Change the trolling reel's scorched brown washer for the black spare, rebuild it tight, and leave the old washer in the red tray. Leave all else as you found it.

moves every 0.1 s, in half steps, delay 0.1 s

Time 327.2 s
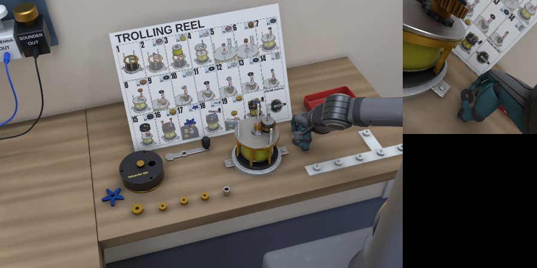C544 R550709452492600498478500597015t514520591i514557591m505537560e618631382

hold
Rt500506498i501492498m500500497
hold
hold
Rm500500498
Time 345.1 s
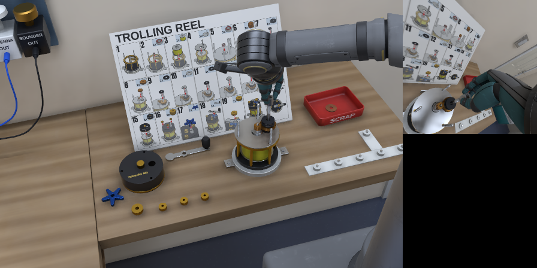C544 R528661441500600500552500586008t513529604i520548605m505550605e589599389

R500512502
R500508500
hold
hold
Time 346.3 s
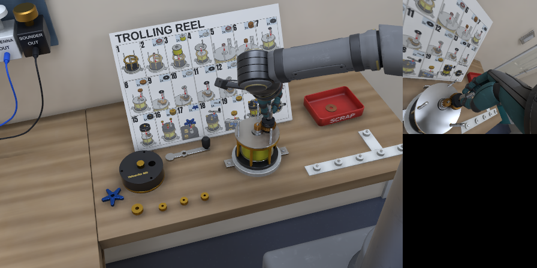C544 R528672441500600500552500586008t513529604i520548605m505550605e588603392

hold
hold
hold
Rt500506499i499497499m500497499
Rt499500500i500499500m500499500
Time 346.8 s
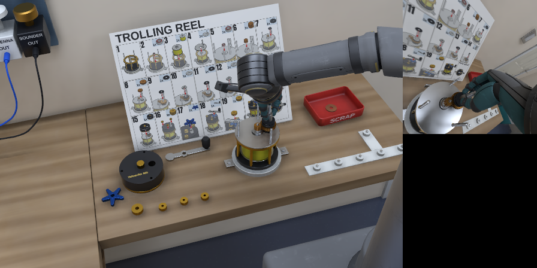C544 R528672441500600500552500586008t513529604i520548605m505550605e588604392

Rt500499500i500501500m500501500
Rt500499500i500502500m500502500
Rt500498500i500503500m500503500
Rt500498500i500503500m500503500
Rt500493500i500509500m500507500
Rt500494500m500505500
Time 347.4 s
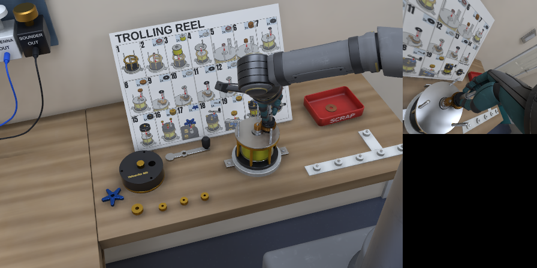C544 R528673441500600500552500586015t513525604i521552605m505554605e588604392

Rm501504500
hold
hold
hold
R500492500
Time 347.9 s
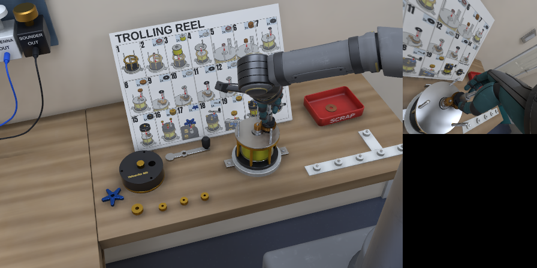C544 R528672441500600500552500586027t512520604i521559605m505559605e588604392

R500474500
R500452502
R502432502e506480483
R484430498500496500500e496482488
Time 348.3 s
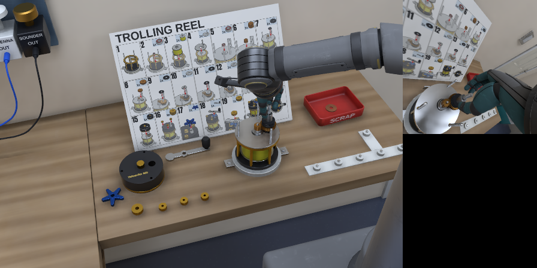C544 R528666441500600500551500586027t512520604i521559605m505559605e589601390

R452444491500488500500e476490502
R415466485500478500500e451496513
R388484480500470500500e433504522
R371494479500466500500e421512526
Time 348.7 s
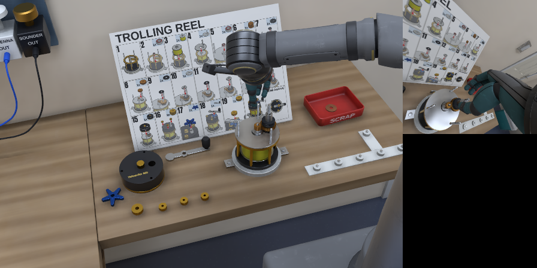C544 R519659439500600500545500589027t512520604i521559605m505559605e586600390

R365500478500462500500e415518525
R365512476500462500500e412524523
R371530477500462502500e414530521
R375548478500462502500e416538519
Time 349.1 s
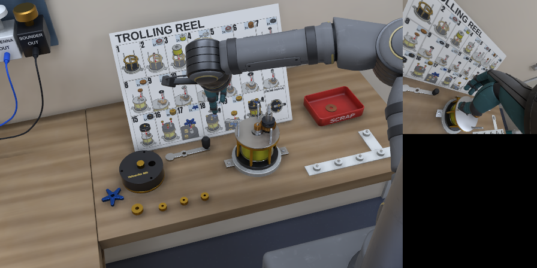C544 R497659436501600500525500597027t512520604i521559605m505559605e571602395

R382564479500462502500e420546516
R386574481500462502500e417550513
R388578480500464502500e420554508
R388578480500464502500e419558502
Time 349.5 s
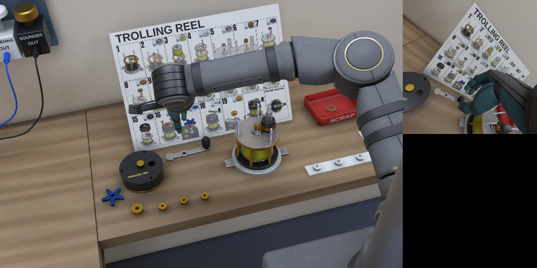C544 R474672432500600499501501600027t513520604i521559605m505559605e554612398

R390578480500464502500e420560496
R402568482502466502500e430556492
R423554487502474502500
R450536491502482502500
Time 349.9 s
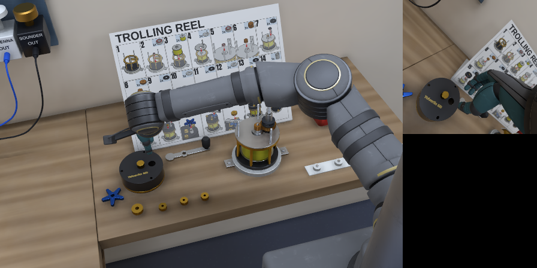C544 R457683429501600500481500598027t512520604i521559605m505559605e541621397

R475518498
hold
hold
hold
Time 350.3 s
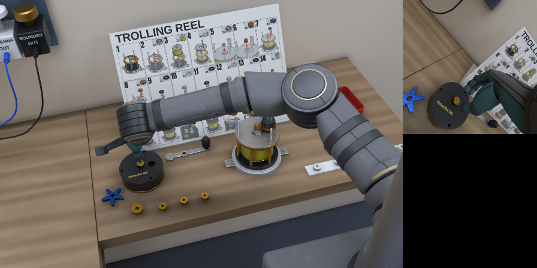C544 R453686428500600500477500597027t512520604i521559605m505559605e539623396

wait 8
R502508500498498500500
R502520500498494500500
R502538500500492500500
R502546500500492500500
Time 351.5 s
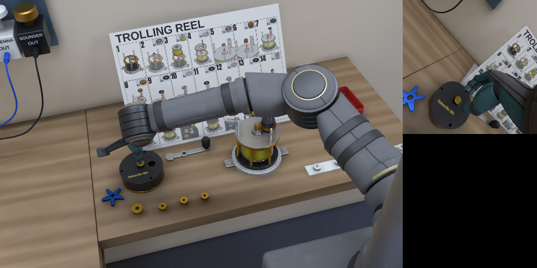C544 R453689428500600500475500597027t512520604i521559605m505559605e539624397

R502544500
R502532500
hold
hold
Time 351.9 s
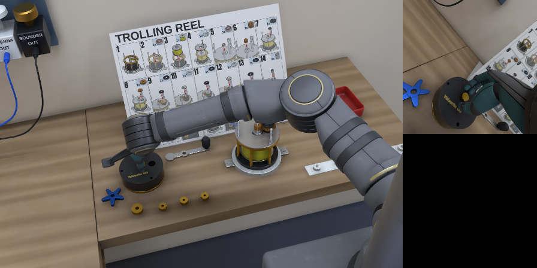C544 R453695428500600500473500596027t512520604i521559605m505559605e539626397

hold
Rt500503500i499497500m500497500
Rt500509500i499491500m500492500
Rt500504500i500496500m500498500
Rt501507498i500496499m500497499
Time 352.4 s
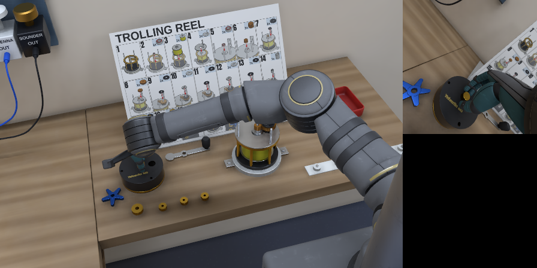C544 R453695428500600500473500596016t513525605i520554606m506554605e539626397

Rt500502500i500496500m500496500
Rt500503500i500495500
Rt500498500i500499500m500500501
Rt501505499i499498499m500499499
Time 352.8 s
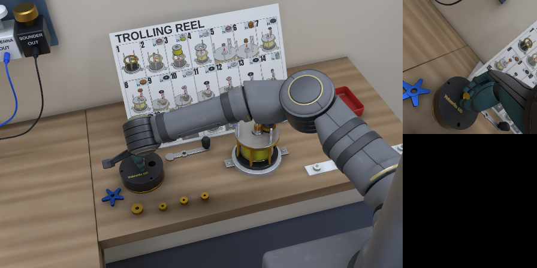C544 R453695428500600500473500596015t513525604i520552606m506553606e539626397

Rt501512496i499496498m500496497
Rt502516494i499494497m499494496
Rt501514495
Rt501514495i499492497m499493497
hold
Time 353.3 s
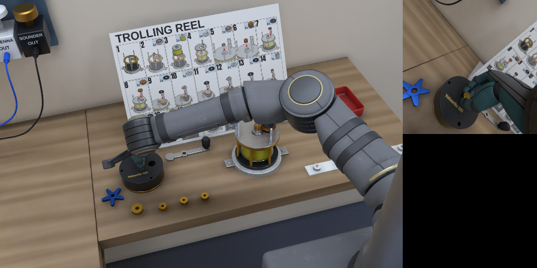C544 R453695428500600500473500596011t513529603i520552605m505552604e539627397

hold
R502482502i498492498
R504464501
R515440504e523474505
